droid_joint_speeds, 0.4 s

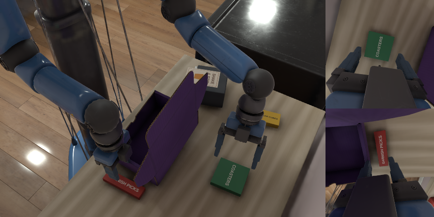R joints -9 -7 103 2 -95 -14, 389 -159 90, 2 3 -100, 40 -92 -2, 47. L joints -4 17 69 21 -75 -63, 572 107 82, 18 -36 -92, -89 -45 0, 94. Torso joints 832. Base. Camera 805 -335 857, -50 40 -77, 65 76 -2

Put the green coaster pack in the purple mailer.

[0.02, -0.01, 0.02, 0.00, -0.01, 0.06, 0.50, -0.03, 0.01, 0.00, 0.04, -0.02, -0.11, 0.00, -0.001, 0.002, 0.000, 0.004]
